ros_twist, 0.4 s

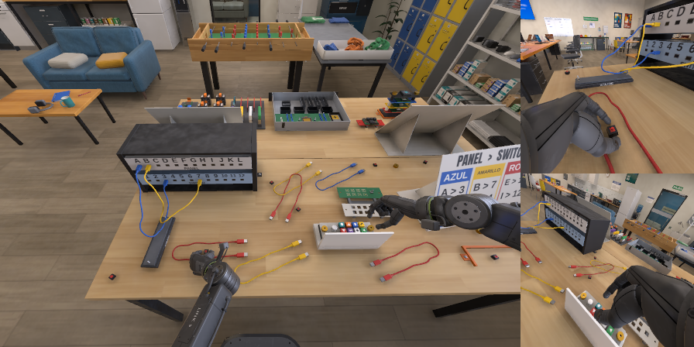R 414 -321 229, -11 33 -94, 95 33 0, 12, tips 13 22 105, 13 57 106, 5 36 62, -8 34 56, -18 33 50. L 409 194 12, 65 0 -76, 1 -100 0, 14, tips 13 -21 104, 13 -58 105, 5 -37 62, -8 -34 55, -18 -33 50. Base. Head 0 48. Camera 131 -2 741, 67 0 -75, 0 -100 0

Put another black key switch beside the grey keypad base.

right_twist: {linear: {x: 0.000, y: 0.000, z: 0.000}, angular: {x: 0.00, y: 0.00, z: 0.00}}
right_gripper: {position: 0.012}
right_thumb: {thumb_x: 0.000, thumb_y: 0.000, thumb_z: 0.000}
right_index: {index_x: 0.000, index_y: 0.000, index_z: 0.000}
right_middle: {middle_x: 0.000, middle_y: 0.000, middle_z: 0.000}
right_ring: {ring_x: 0.000, ring_y: 0.000, ring_z: 0.000}
right_little: {little_x: 0.000, little_y: 0.000, little_z: 0.000}
left_twist: {linear: {x: 0.000, y: 0.000, z: 0.000}, angular: {x: 0.00, y: 0.00, z: 0.00}}
left_gripper: {position: 0.007}
left_thumb: {thumb_x: 0.000, thumb_y: -0.009, thumb_z: 0.000}
left_index: {index_x: 0.000, index_y: 0.013, index_z: 0.000}
left_middle: {middle_x: 0.000, middle_y: 0.000, middle_z: 0.000}
left_ring: {ring_x: 0.000, ring_y: 0.000, ring_z: 0.000}
left_little: {little_x: 0.000, little_y: 0.000, little_z: 0.000}
cmd_vel: {linear: {x: 0.000, y: 0.000}, angular: {z: 0.000}}
head: {pan: 0.00, tilt: 0.00}
